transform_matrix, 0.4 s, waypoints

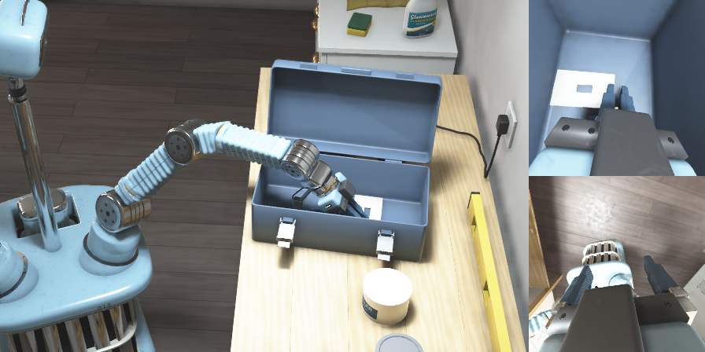R 425 -202 70, 0 0 -100, 0 -100 0, 94. L 506 694 33, 39 57 -72, 81 -58 -2, 12. Camera 1745 -34 1440, -70 27 -67, 36 93 1
right matrix: 1.000 0.000 -0.002 0.425 0.000 -1.000 -0.001 -0.202 -0.002 0.001 -1.000 0.070; gripper: 0.094
left matrix: 0.436 0.812 0.388 0.506 0.578 -0.583 0.571 0.694 0.690 -0.025 -0.724 0.033; gripper: 0.012

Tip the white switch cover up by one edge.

right matrix: 1.000 0.000 -0.001 0.424 0.000 -1.000 0.000 -0.203 -0.001 0.000 -1.000 0.070
left matrix: 0.447 0.812 0.375 0.523 0.564 -0.582 0.587 0.690 0.694 -0.051 -0.718 0.023
